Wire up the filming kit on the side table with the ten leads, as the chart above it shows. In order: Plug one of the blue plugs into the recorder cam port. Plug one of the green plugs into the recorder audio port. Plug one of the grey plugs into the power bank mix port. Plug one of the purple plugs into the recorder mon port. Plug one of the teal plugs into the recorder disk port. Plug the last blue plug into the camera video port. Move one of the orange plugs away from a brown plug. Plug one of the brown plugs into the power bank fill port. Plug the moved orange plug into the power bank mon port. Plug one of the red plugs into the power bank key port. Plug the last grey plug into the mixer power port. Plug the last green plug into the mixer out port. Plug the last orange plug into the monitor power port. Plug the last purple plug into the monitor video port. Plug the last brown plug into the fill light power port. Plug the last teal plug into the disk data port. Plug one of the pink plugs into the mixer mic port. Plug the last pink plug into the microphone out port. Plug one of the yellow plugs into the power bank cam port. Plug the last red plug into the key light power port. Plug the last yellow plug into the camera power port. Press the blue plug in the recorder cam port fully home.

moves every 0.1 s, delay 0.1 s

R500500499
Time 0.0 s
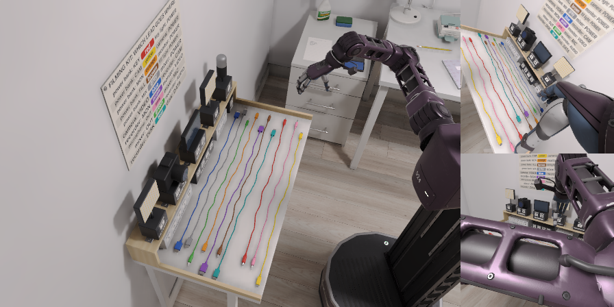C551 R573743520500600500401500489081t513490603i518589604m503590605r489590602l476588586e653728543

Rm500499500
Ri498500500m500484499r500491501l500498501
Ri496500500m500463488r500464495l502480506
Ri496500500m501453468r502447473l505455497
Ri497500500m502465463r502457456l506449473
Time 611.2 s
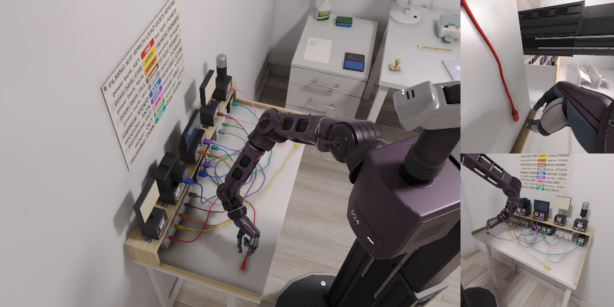C551 R514803396478568430595500470010t513524605i513555605m506536562r492534555l482533550e535722457

R500500499
hold
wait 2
R499504494
R497509489
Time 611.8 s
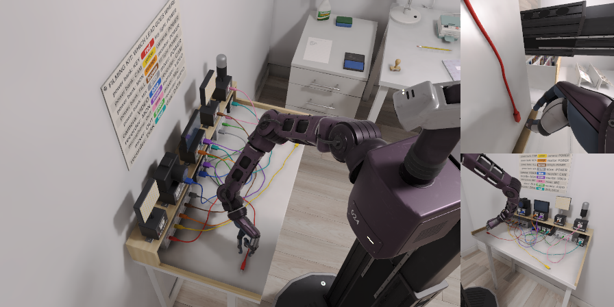C551 R513804395478568430595500470010t513524605i513555605m506536562r492534555l482533550e535723456

R497514487501500501500
R498517490
R499515494
R500511498500500501500
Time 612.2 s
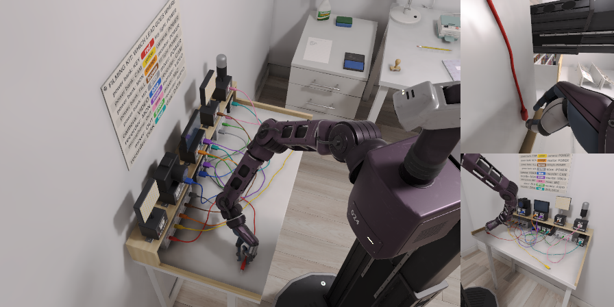C551 R512810391478568430595501470010t513524605i513555605m506536562r492534555l482533550e534728451

R500508499
R501507500
hold
hold
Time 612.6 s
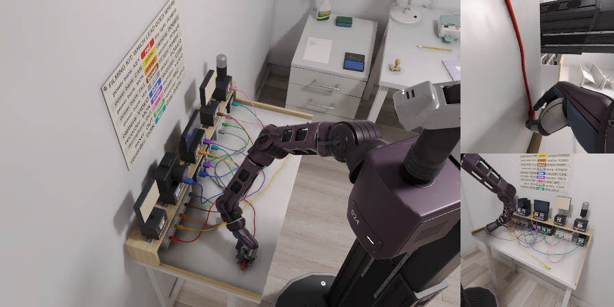C551 R512813391477568430595501470010t513524605i513555605m506536562r492534555l482533550e534730449

R500500499
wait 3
R500500499
R500501500
hold
hold
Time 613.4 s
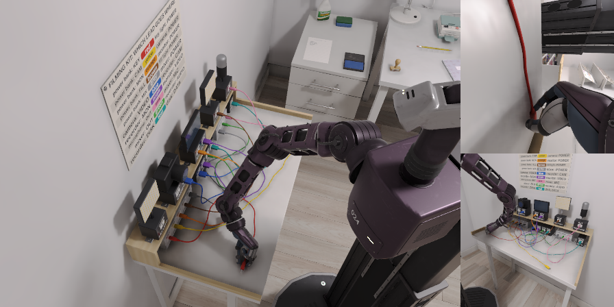C551 R512814391477568430595501470009t513524605i513555605m506536562r492534555l482533550e534730449

hold
R501500499
R501501499
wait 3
Rt500506500i500496500
R500500499500500499500
Rt500506500i500495500
Rt500506500i501494500
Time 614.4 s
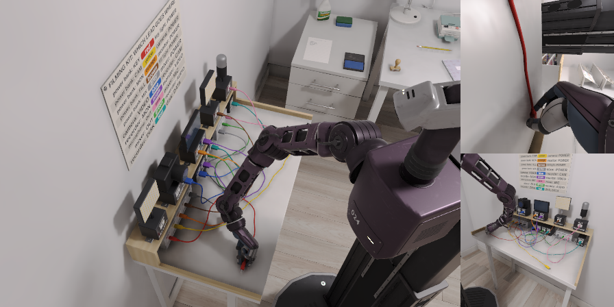C551 R512814391477568430595501470005t512527605i513553605m506536562r492534555l482533550e534730448

Rt500506500i501494500
Rt501505498i501495498
Rt501512495i502487495m500500498r500500498l500500498
Rt503519491i504480491m500500497
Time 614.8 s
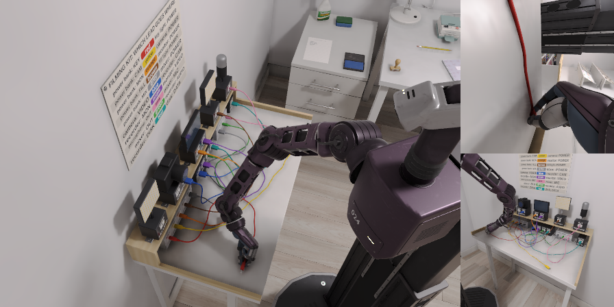C551 R512814391478568430595500470001t512530605i513551606m506536562r492534555l482533550e534730448

R500501499t502520491i504479491r500500497l501500498
Rt502520492i504478491m500500497l501501498
Rt502519492i504479491r500500498
Ri503482493l501498500
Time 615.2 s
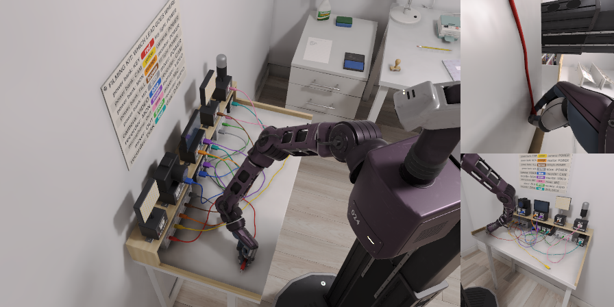C551 R512814391478568430595500470000t512532604i513550606m506537558r492534552l483534547e534730448

Rl501498500
Rl501498500
Rl501498501
hold
Ri503485494
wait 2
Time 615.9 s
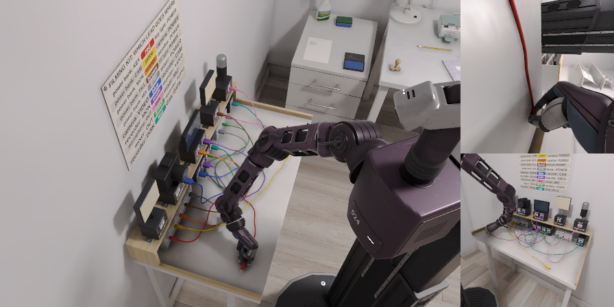C551 R512814391478568430595500470000t512532604i513551606m506537557r492534551l484530548e534730448

hold
hold
R501497499
R500492500
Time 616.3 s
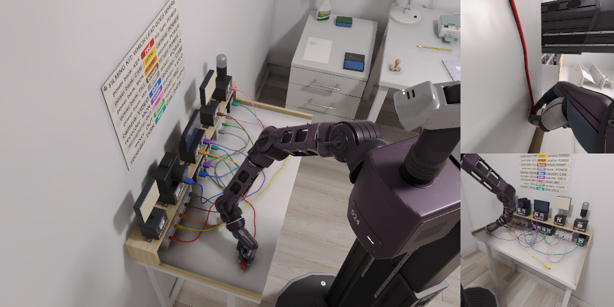C551 R512813391478568430595500470000t512532604i514551606m506537557r492534551l484530548e534730448

R495483500500504500500
R489474502500510500500
R481469503500519500500
R474467504500527500500
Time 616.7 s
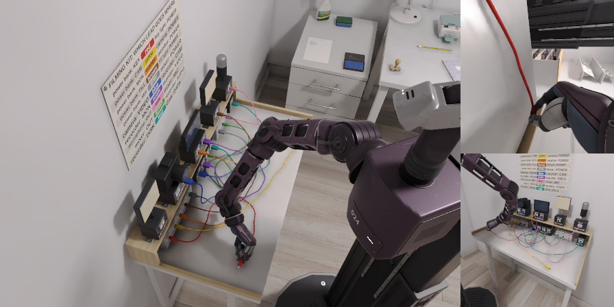C551 R508804392468568434590501457000t512533604i514552606m506537557r492534551l484530548e535724456

R472469504500532500500
R473471504499533500500
R473473503499533500500
R473474502500534500500
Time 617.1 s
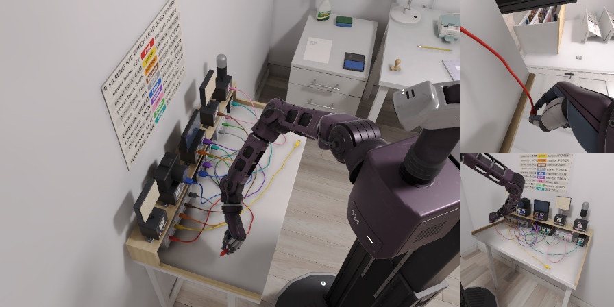C551 R495792395443568455562500421000t512533604i514552606m506537557r492534551l484530548e539715465

R474475502500534500500
R474476502500534501500
R472475502500535501500
R470473502500534501500
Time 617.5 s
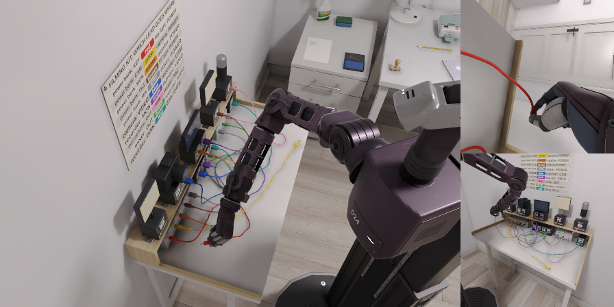C551 R485783397429568482524500403000t512533604i514552606m506537557r492534551l484530548e540711468

R465471503500534501500
R462471504500532500500
R463479506500524500500
R467489507500515500500
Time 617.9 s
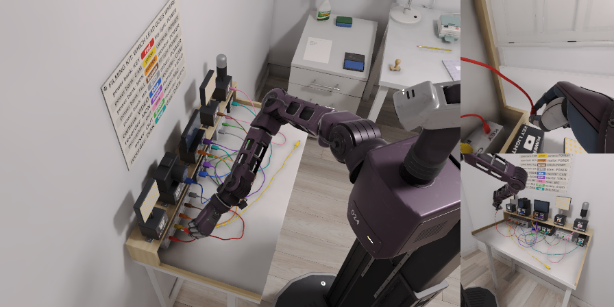C551 R471772399429569515479500402000t512533604i514552606m506537557r492534551l484530548e537711467

R476496506500508501500
R487499503
R495499501
hold
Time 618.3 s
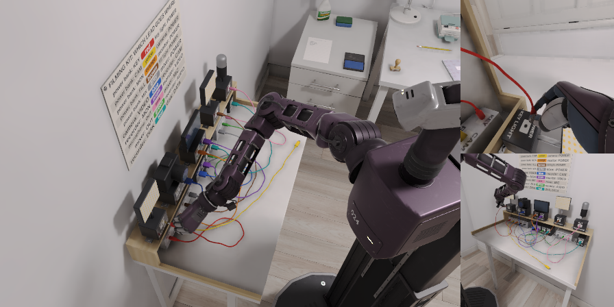C551 R462771402430568522469499405000t512533604i514552606m506537557r492534551l484530548e534712464

hold
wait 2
R498506501500499499500
R495511502500498499500
R493513502500498498500
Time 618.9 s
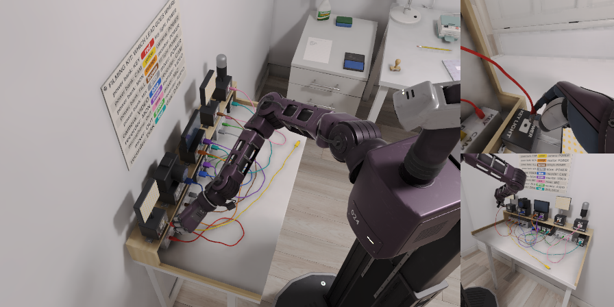C551 R462771402431568522469500405000t512533604i514552606m506537557r492534551l484530548e534712464

R494512502500498498500
R494508502
R496503501
R498500500
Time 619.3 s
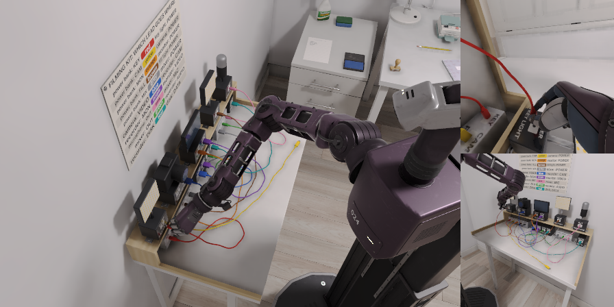C551 R458777403432570520472500404000t512533604i514552606m506537557r492534551l484530548e532713462

hold
R500500500
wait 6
R500499499
R499499499500501501500
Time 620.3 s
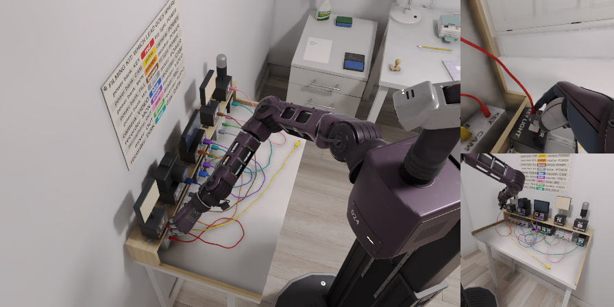C551 R458777404432570520472500404000t512533604i514552606m506537557r492534551l484530548e532713462

R498499500
R497499500
R497499500
R497499500
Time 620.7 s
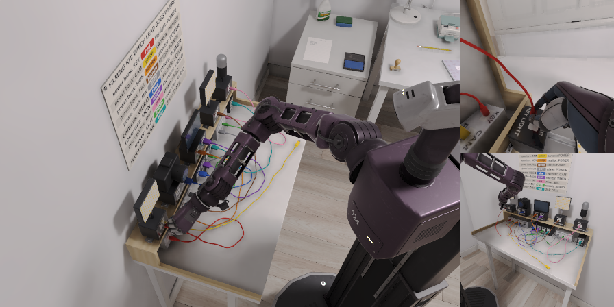C551 R457776404431570521471500404000t512533604i514552606m506537557r492534551l484530548e532714461

hold
R498500500
hold
hold
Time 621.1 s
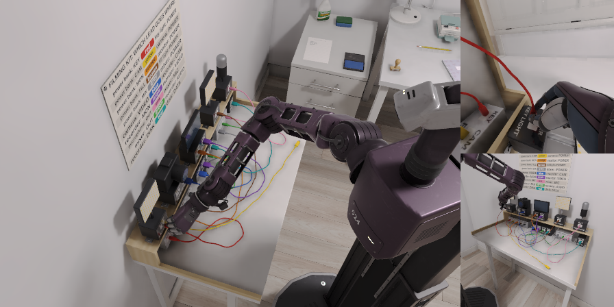C551 R457776404431570521471500404000t513533604i514552606m506537557r492534551l484530548e532714461

hold
Rt501509497i501487496m499500504r500500503l499503502
Rt503520491i504476489m500500502r500500501l499502501
R498500501t505530483i506467481m500500499r499501498l500501499
R497500501i507468482r500500498l501500498
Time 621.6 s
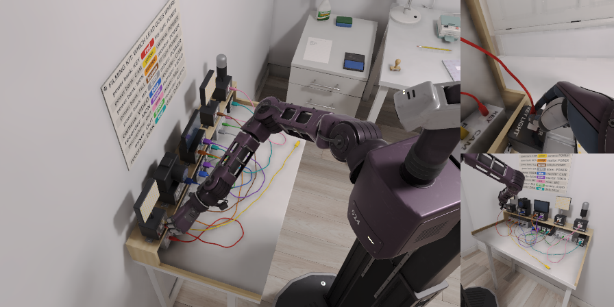C551 R457776404431570520471500404000t513533604i513551605m505536560r492534553l483532549e532714461

R496500502t504530483m500500497r500500498l501500498
R495501503m500500497r500500498l500500498
R494501503l500500498
R494500503500500500500
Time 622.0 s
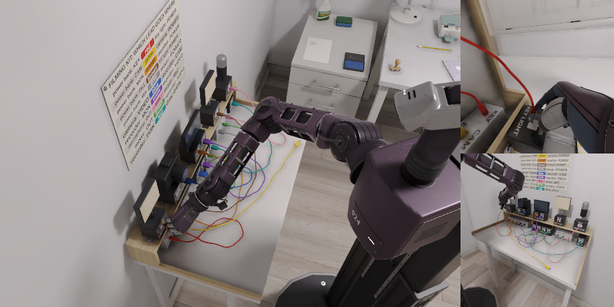C551 R456776404431570520472500404000t513533603i513551605m506537556r492534550l483532546e531714461

R493499503m500500498r500501498l500501498
R492500504
R492500503501500501500
R493501503t502529484m500501499r499501499l500501499
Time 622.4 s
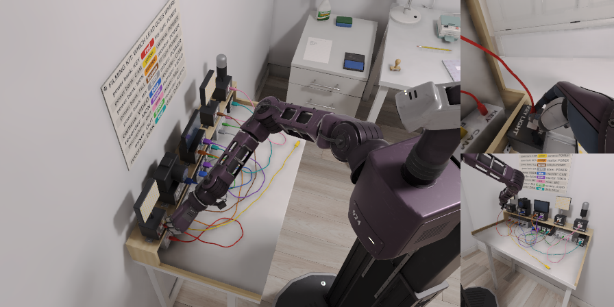C551 R455776404431570519472499404000t514533603i513551605m506537554r492535548l482533544e531713461

hold
hold
hold
R497500501t501525487i505472486
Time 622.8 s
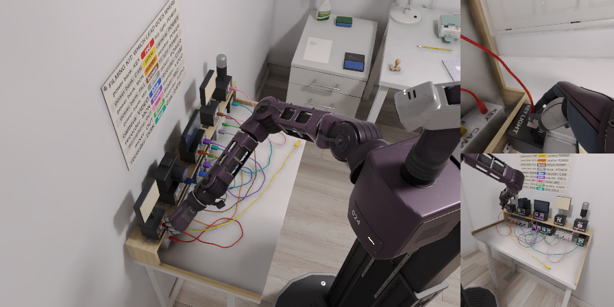C551 R455776405431570519473499404000t514533604i513551605m506538553r491536547l482534544e531713461

R498500501t500511496i502487496
R499501501500500500500t500499500i500501500
R501501500t500497500i499503500
R503498499t500496500i499504500
